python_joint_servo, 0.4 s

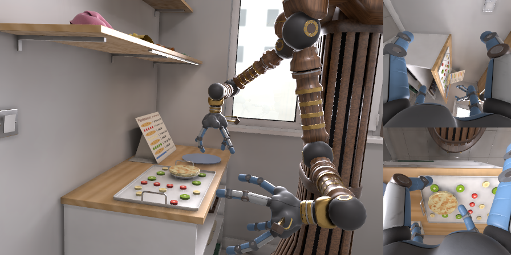R joints 48 62 -115 132 53 -92 44, 405 -91 175, 0 0 -100, 71 71 0, 100, tips 0 -60 179, 146 0 158, 0 59 179, -143 0 160. L joints 25 -14 64 96 88 -107 131, 239 561 143, 92 -31 -25, 39 62 68, 195, tips 0 110 179, 110 0 179, 0 -110 179, -110 0 179. Torso joints 518. Base. Camera 213 1417 512, 20 -97 -16, -98 -21 5
right.servo_j([0.840, 1.079, -2.010, 2.297, 0.926, -1.607, 0.773])
right.gripper.move(0.100)
right.move_thumb(0.000, -0.060, 0.179)
right.move_index(0.146, 0.000, 0.158)
right.move_middle(0.000, 0.059, 0.179)
right.move_ring(-0.143, 0.000, 0.160)
left.servo_j([0.443, -0.253, 1.118, 1.675, 1.530, -1.860, 2.283])
left.gripper.move(0.195)
left.move_thumb(0.000, 0.110, 0.179)
left.move_index(0.110, 0.000, 0.179)
left.move_middle(0.000, -0.110, 0.179)
left.move_ring(-0.110, 0.000, 0.179)
torso.move(0.518)
base.move(0.000, 0.000, 0.000)

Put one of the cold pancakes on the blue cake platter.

right.servo_j([0.850, 1.047, -2.101, 2.215, 0.842, -1.522, 0.745])
right.move_middle(0.000, 0.060, 0.179)
right.move_ring(-0.147, 0.000, 0.156)
left.servo_j([0.443, -0.252, 1.118, 1.673, 1.529, -1.860, 2.281])
